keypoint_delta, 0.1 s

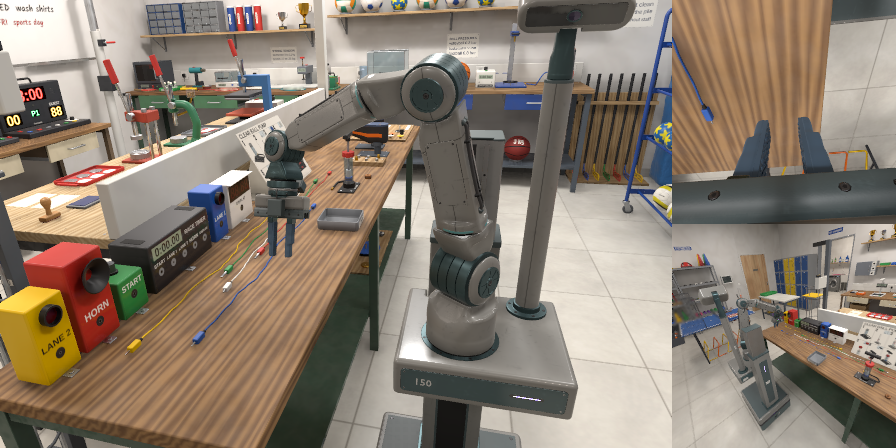R -138 441 903, -8 94 -33, 97 -1 -26, 25. Base. Camera 618, -1 39 92, 100 4 0

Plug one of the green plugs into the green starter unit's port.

R468520558496496491496497491 B500500500
